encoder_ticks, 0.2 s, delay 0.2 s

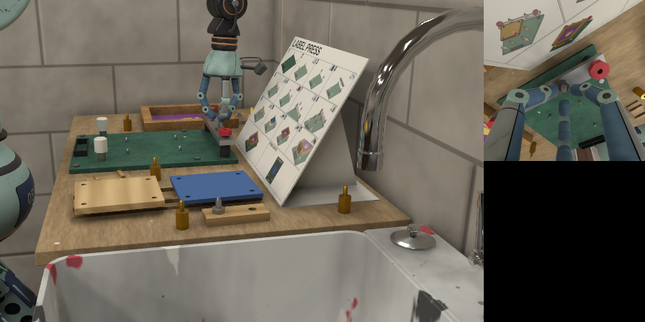R joints -10 28 94 -4 54 163, 487 83 94, -7 -4 -100, -86 -50 8, 21, tips 0 -19 146, 16 9 146, -15 9 146. Torso joints 268. Base. Camera 266 -1184 391, 20 93 -30, 98 -21 1
1931,2371,3119,2005,2660,3897,21,0,-19,146,16,9,146,-15,9,146,268,0,0,2048

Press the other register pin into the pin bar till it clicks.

2024,2323,3180,2018,2636,3797,25,0,-20,146,17,10,146,-18,11,146,268,0,0,2048
